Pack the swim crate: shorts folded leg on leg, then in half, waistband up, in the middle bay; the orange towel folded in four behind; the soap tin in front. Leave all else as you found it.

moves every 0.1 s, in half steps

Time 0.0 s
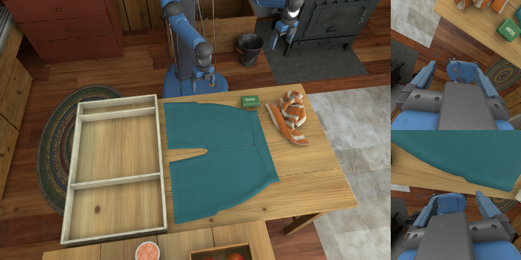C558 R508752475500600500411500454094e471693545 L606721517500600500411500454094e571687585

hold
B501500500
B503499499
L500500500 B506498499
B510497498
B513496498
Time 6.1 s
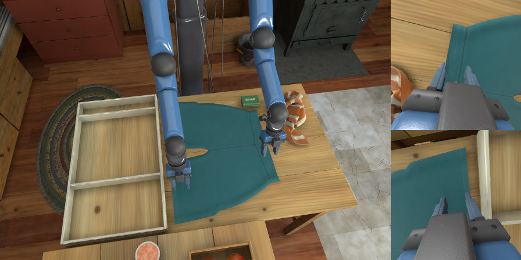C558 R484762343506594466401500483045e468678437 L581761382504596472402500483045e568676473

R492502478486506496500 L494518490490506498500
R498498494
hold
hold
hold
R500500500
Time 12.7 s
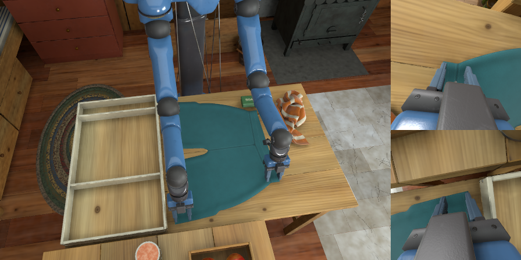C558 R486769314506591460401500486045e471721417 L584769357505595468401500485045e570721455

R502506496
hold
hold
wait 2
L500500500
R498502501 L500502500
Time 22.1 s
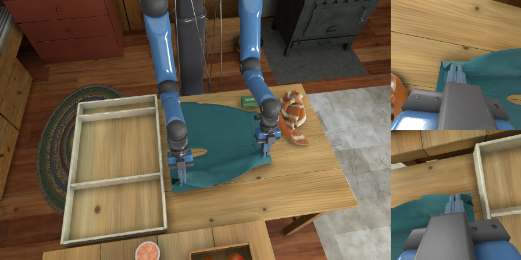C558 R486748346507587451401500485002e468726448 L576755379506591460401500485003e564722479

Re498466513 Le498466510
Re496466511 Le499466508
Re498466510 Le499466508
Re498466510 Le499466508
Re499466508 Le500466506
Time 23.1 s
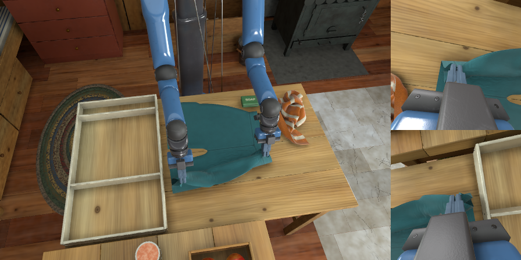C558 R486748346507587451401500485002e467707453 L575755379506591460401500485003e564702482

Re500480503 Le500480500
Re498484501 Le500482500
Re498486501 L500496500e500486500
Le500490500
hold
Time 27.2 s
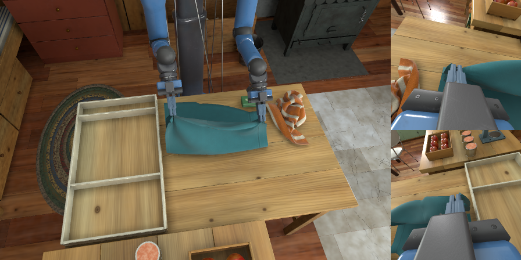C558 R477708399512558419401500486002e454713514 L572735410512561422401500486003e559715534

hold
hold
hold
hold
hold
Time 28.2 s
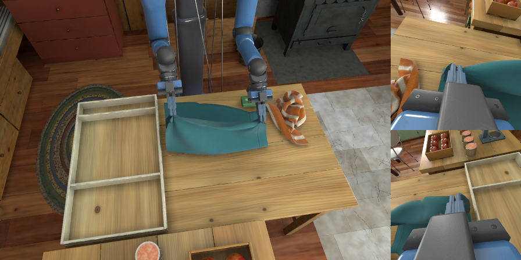C558 R477708399512558419401500486002e454713514 L572735410512561422401501486003e559715534

hold
hold
hold
hold
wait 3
R502500499
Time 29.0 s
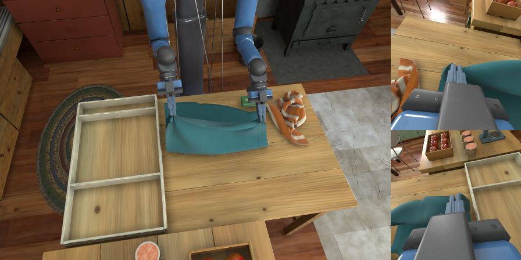C558 R477708399512558419401500486002e454713514 L572735410512561422401501486003e559715534

R503500497 L503500500 B499501498
R505498496500498500500 L506500500500498500500 B499502496
R507498496 L507498502 B499502495
R509500495500498500500 L508498503500498500500 B499502494
R509500492500496500500 L508500503500496500500 B498503493
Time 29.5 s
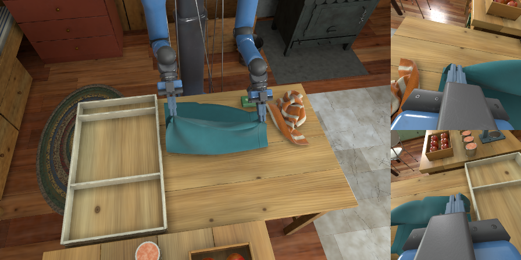C558 R478708399512558419401500486002e455713514 L572735410511561422401500486003e560715534

R511500491500496500500 L510500502500496500500 B497504491
R512498490500496500500 L511498504500496500500 B497504490
R515498490500496500500 L514498504500496500500 B497505489
R516498488500494500500 L514500504500494500500 B497505488
R519498486500494500500 L517500504500494500500 B497506486
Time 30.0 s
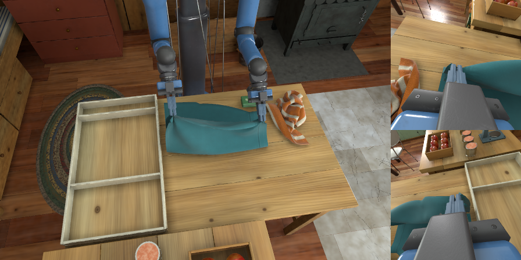C558 R477708399512558419401500485002e456714514 L572735410512561422401500485003e561715534

R520500483500494500500 L517498504500494500500 B497506485
R520500483500494500500 L518498503500494500500 B496507484
R522498483499494498500 L520500504500492500500 B496507483
R525498483499492498500 L521500506500492500500 B496507482
R526498481498492501500 L522498507500492500500 B495508481
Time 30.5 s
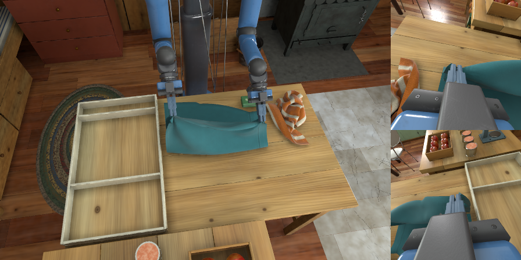C558 R478708399512557419401501485002e458715514 L572735410512561422401500485003e564715534

R524500479500492500500 L524498506500492500500 B495508481
R527498479500492500500 L524500506500492500500 B495509480
R529498478500492500500 L524500506500492500500 B495509479
R529498478500490500500 L524500506500492500500 B495509478
R530498477500490500500 L526498506500490500500 B495509477
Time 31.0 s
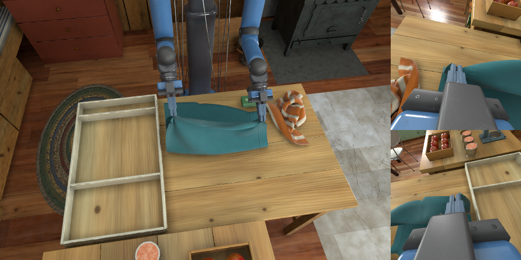C558 R478708399512558419401500485002e461715515 L572735410511562422401500486003e568715535

R530498477500490500500 L526498506500490500500 B494510477
R530500477500490500500 L526500506499490498500 B494510477
R530498477500490500500 L528500508499490498500 B495510477
R532498475500492500500 L528500508500490500500 B495510476
R533500474500492500500 L526500506500490500500 B494510476
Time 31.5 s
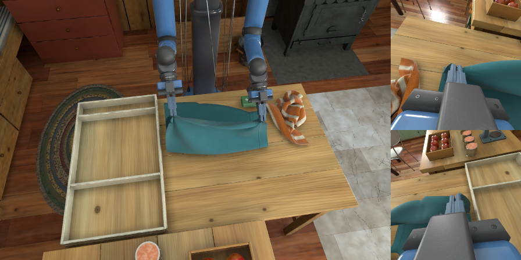C558 R478708399512558419401500485002e465714515 L573735410512561422401500485003e572715534

R532500475499490498500 L526500506502490499500 B494510476
R530498477499490498500 L528498508502490499500 B494510476
R530498477500490500500 L526498506500490500500 B494510476
R532498475500490500500 L526498506500492500500 B494510476
R532498475500490500500 L526498506500492500500 B495510476
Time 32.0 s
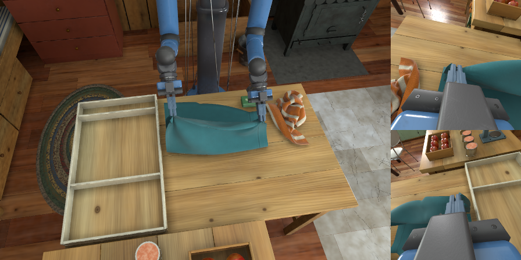C558 R477708399512557419401500485002e468713516 L572735411512562422401500485003e576715534

R532500475500490500500 L526500506500490500500 B495510477
R530500477500490500500 L526500506500490500500 B494509478
R529498478500492500500 L526500506500490500500 B494509478
R529496478498492501500 L525498508500490500500 B495509478
R527498479498492501500 L522498507499492498500 B495509478
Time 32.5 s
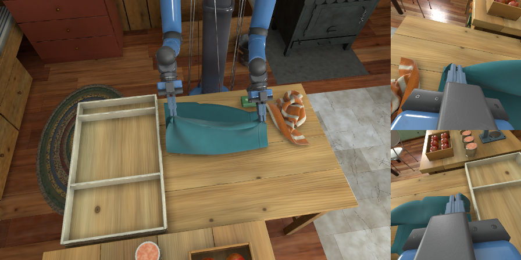C558 R478708399512557419401500485002e471711517 L573735411512562422401500485003e579715533

R527500479500492500500 L522500504500492500500 B495509479
R526500481500492500500 L522500504500492500500 B495508481
R526500481500492500500 L522500504500492500500 B496508482
R524498482500492500500 L521500506500492500500 B496507482
R520498483500492500500 L518498506500494500500 B496507483
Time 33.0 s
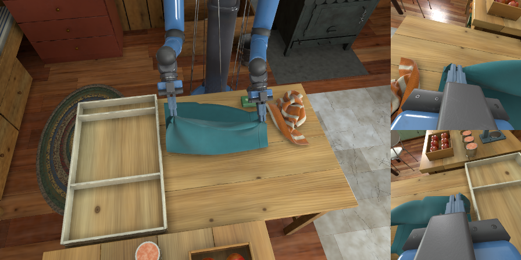C558 R478708399512558419401500485002e474710518 L573735410512562422401500485003e582715533

R520498483499494498500 L517498504500494500500 B496507484
R519498486499494498500 L517498504500494500500 B496506485
R518498487500494500500 L515500503500494500500 B497505486
R515498487500496500500 L514500504 B497505488
R514500488500496500500 L511500504499496498500 B497505489
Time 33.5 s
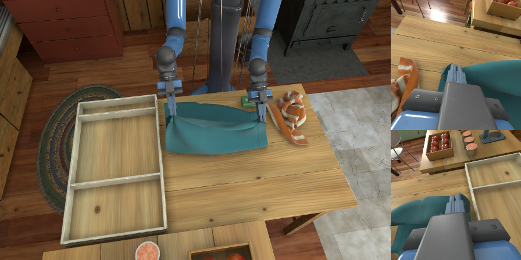C558 R477708399512557419401500485002e476708518 L572735410511562422401500486003e585715532

R512500490500496500500 L511498504499496498500 B497504490
R510498494500496500500 L510498502500496500500 B498504491
R509498495 L508500503 B499503493
R508500493500498500500 L507500502500498500500 B499502494
R506500495 L506500500500498500500 B499502496
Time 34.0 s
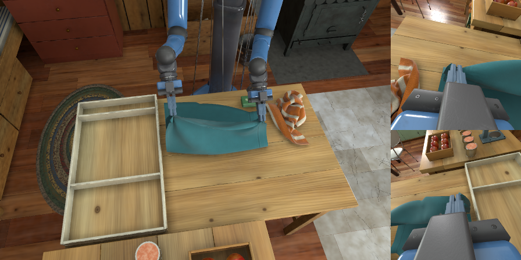C558 R477708399512557419401500485002e477707519 L572735410511561422401500486003e586715532

R503498497 B499502497
R502498499
hold
hold
hold
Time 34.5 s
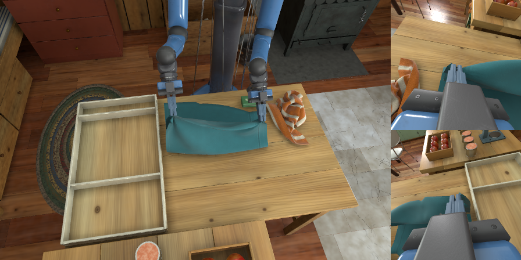C558 R478708399512557419401500486002e478707519 L572735410511561422401500486003e586715532

R495514525 L497506515
R492526549 L496510530
R492530558 L493512535
R492530555 L493512535
R492532552 L496514532
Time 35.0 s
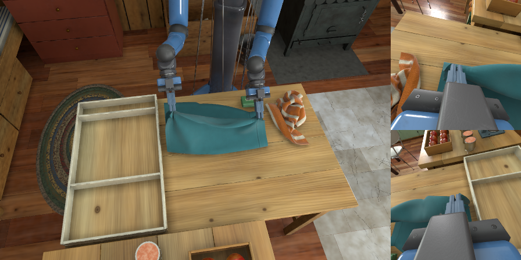C558 R476715410512557419401500486002e478712531 L571738417511561422401500486003e589714538

R491534550 L496516530
R492534549 L495516528
R492534549 L494516529
R492534549 L495516531
R494536548 L496516530
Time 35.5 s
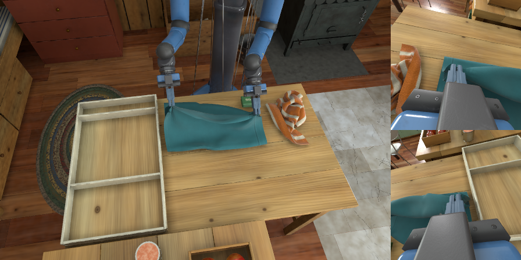C558 R474724422512557419401500486002e480714547 L570742425511561422401500486003e593712545

R494536545503500500500 L497518527
R494536545506500500500 L497518524503500500500
R493538543507500502500 L495520525
R494540542507500502500 L495520525503500500500
R494538542507500502500 L498522525504500502500
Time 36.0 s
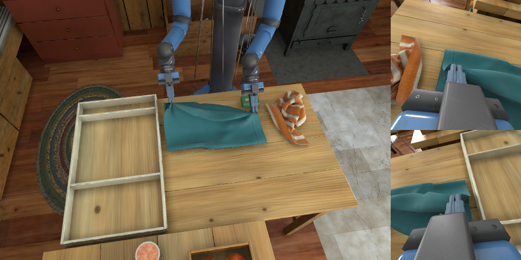C558 R472735436511561422401500486002e482715559 L568748433511563423401500486003e597710550

R493538543507500502500 L498522525504500502500
R494540542507500499500 L497520524503500500500
R494542539507500499500 L497522524503500500500
R493542538507500502500 L497524521503500500500
R494542539507500502500 L496524520503500500500
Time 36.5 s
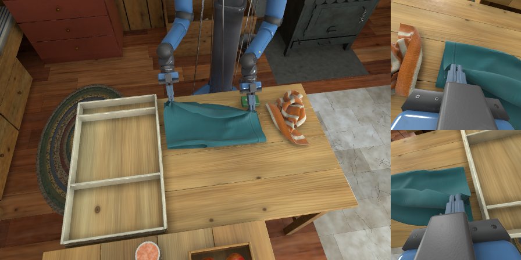C558 R470747448511566426401500486002e485714568 L568754439511565425401500486003e600709553

R496542538507500502500 L497524521503500500500
R495540534507500502500 L497522521503500500500
R497524521 L498512513503500500500
hold
hold
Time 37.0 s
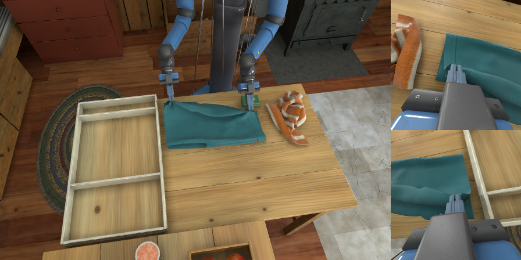C558 R469755455510570429401500486002e486713573 L567759443511567426401500485003e602708553

hold
hold
L500500500
R499500498
L499500498
L499500498
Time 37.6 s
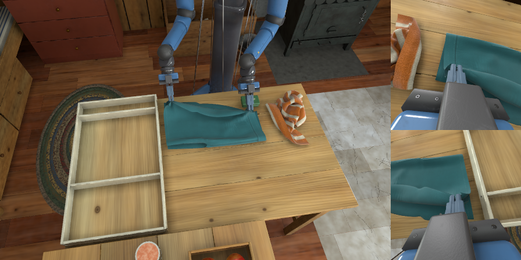C558 R469755454510570429401500486002e486713572 L567759443511567426401500485003e602708553

hold
hold
hold
R498520513 L500514506
R495542525 L499528511
R494546526 L500528513
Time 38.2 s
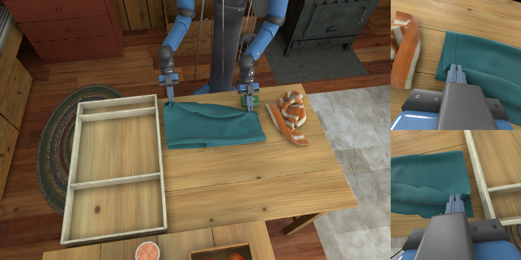C558 R468759457510570429401500485002e487713574 L567762444511567426401500485003e603708553

R496538522 L499526511
R497532518 L499522508
R497528515 L498518507
R498520513 L500514506
R499512508500500500510 L500508503500500500509
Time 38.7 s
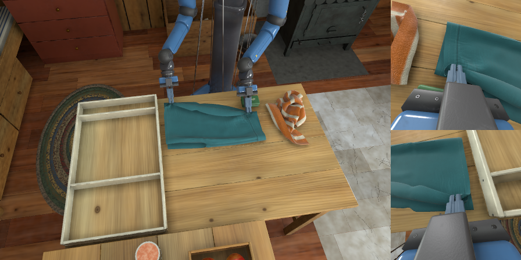C558 R468768462510570429401500486002e489712577 L567768446511567426401500485003e604708553

R500506503 L500506503
R498502501500500500518 L500504500500500500517
L502500499
R497500500500500500508 L503498500500500500509
R496500498 L504500502
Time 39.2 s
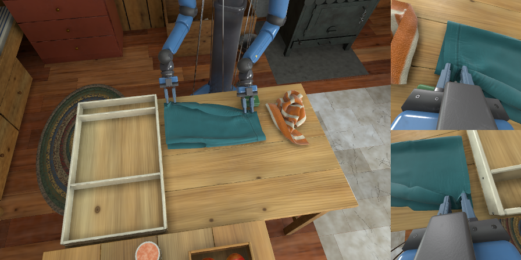C558 R467769462510569429401500485028e489712577 L567769446511567426401500485029e604708553

R494500500500500500508 L507500502500500500508
R493500501 L508500503
R490500501500500500508 L511500504500500500508
R489498499 L512500505
R489498499 L512500505
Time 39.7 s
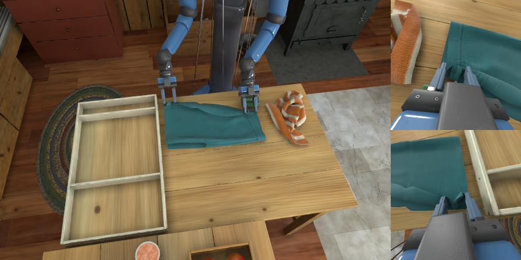C558 R465769462510569429401500485044e490712576 L570769447511567426401500485045e604707555

R493500501
L503498500
R500500500 L502498499
hold
R500496500 L500498500
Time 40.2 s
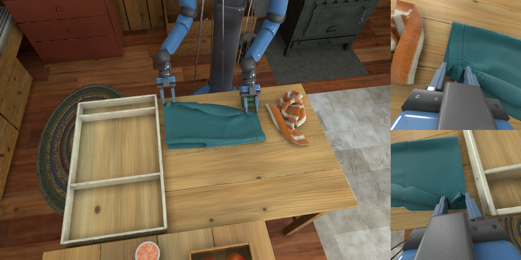C558 R464769462510569429401500485044e490712575 L571769447511567426401500485045e604707556

R498484501505498503500 L498486501507502499500
R498472504512494505500 L500472503514504498500
R498468504514494507500 L500468503516506497500
R498468501515496508500 L497468503516506497500
R500470500515494508500 L496470501516506497500
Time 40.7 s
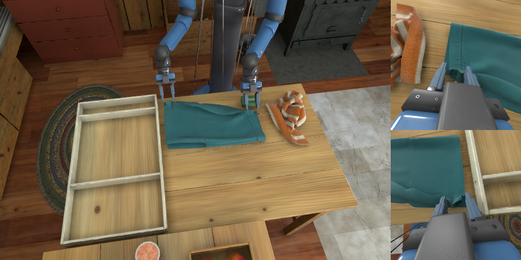C558 R464763463510576435402497482044e489713574 L570763448510573433401503489045e601707557

R500472500514492507500 L497472500516508497500
R504474499515484511500 L498474494518516493500
R513472497515474514500 L495474488519526489500
R523472496516470515500 L492472478519530489500
R532474494516468515500 L489472469521530490500
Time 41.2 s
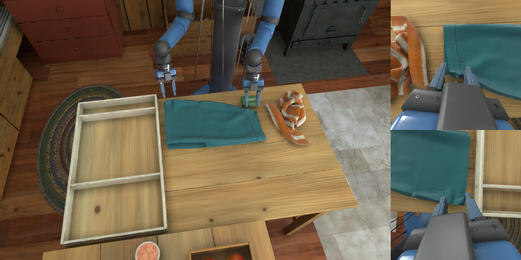C558 R466754462510586450408489463044e485714567 L569754446505584446401511509045e595710551

R540474492514468517500 L486474462521530487500
R546474492514468517500 L483474456521530487500
R552474492516470515500 L482476452522530489500
R556478491516470515500 L481478450521532487500
R557482490515468514500 L478480450519532489500
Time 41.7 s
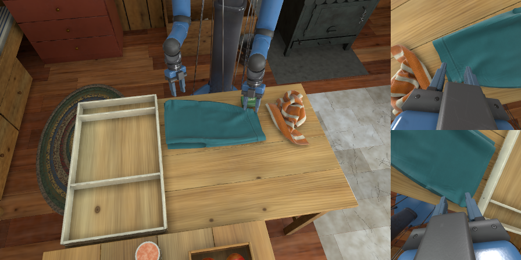C558 R480747460508594466426483435044e481715556 L564748433501593464410517541045e586715528

R556484491515468514500 L477484451521530490500
R553488491514470517500 L477488451521530487500
R550494491516470515500 L475492456519530489500
R549496489513466509500 L472496458515532493500
R547498491510464505500 L470498460513534497500
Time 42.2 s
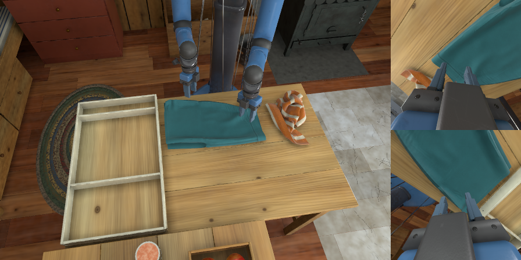C558 R493745458503598480448485416044e483714543 L558745421503598479426516566045e578712504

R546500492510464505500 L467498462511536498500
R545498491510464505500 L463498463509536498500
R546498489510464505500 L458498460510536499500
R546500489510466505500 L455498460510534499500
R546500489510466505500 L453500458509534498500
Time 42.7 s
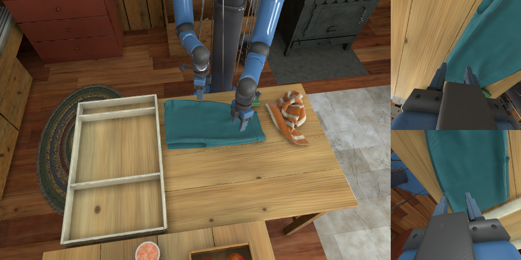C558 R507745455503600492485492401044e487712533 L546745409499600491457508590045e572706488

R548500488508464503500 L452500460510536496500
R548500488508464503500 L448498461511536498500
R543498489510468505500 L450498464510532499500
R526498493505480503500 L470498478504520499500
hold
